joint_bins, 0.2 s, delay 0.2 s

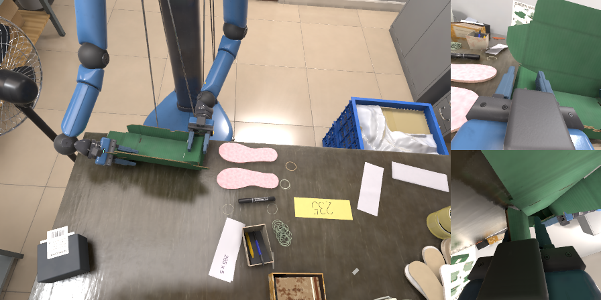R joints 10 25 50 58 -96 89, 538 -105 36, -8 87 -48, -95 7 29, 36. L joints -19 -18 90 -135 -23 138, 500 133 72, 100 -6 -3, -6 -100 1, 47. Torso joints 659. Base. Camera 980 226 973, -47 1 -88, -6 100 5

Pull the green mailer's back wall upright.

128 128 128 128 128 128 0 128 128 128 128 128 128 125 128 128 128 128
